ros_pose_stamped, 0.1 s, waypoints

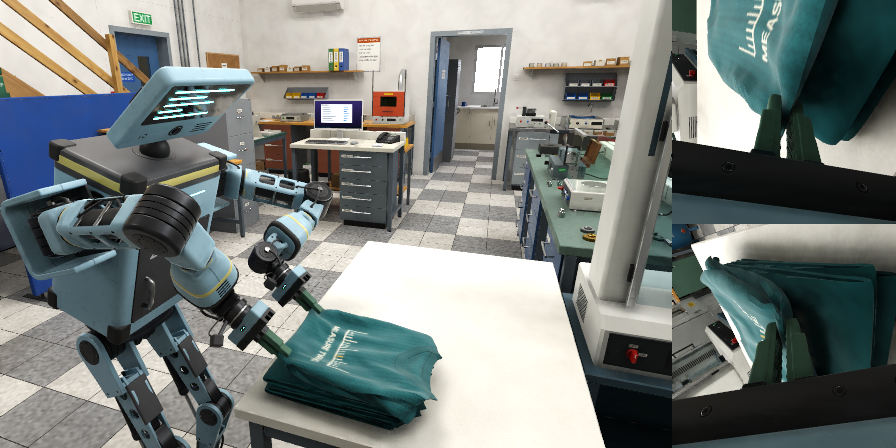R 460 -105 109, 78 8 -62, -62 -1 -78, 6. L 452 102 102, 79 -6 -61, -62 -1 -79, 7. Base. Camera 868 -827 696, -34 88 -32, 93 35 -1
right_pose: {position: {x: 0.4603, y: -0.1047, z: 0.1095}, orientation: {x: -0.653, y: 0.620, z: -0.283, w: 0.329}}
right_gripper: {position: 0.0064}
left_pose: {position: {x: 0.4517, y: 0.1022, z: 0.1024}, orientation: {x: -0.629, y: 0.641, z: -0.331, w: 0.289}}
left_gripper: {position: 0.0070}
base: {forward: 0.0000, left: 0.0000, turn_left: 0.000}

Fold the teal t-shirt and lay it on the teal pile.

right_pose: {position: {x: 0.4508, y: -0.1055, z: 0.0983}, orientation: {x: -0.656, y: 0.636, z: -0.275, w: 0.298}}
right_gripper: {position: 0.0000}
left_pose: {position: {x: 0.4443, y: 0.1027, z: 0.0959}, orientation: {x: -0.645, y: 0.647, z: -0.296, w: 0.278}}
left_gripper: {position: 0.0000}
base: {forward: 0.0001, left: -0.0001, turn_left: 0.000}
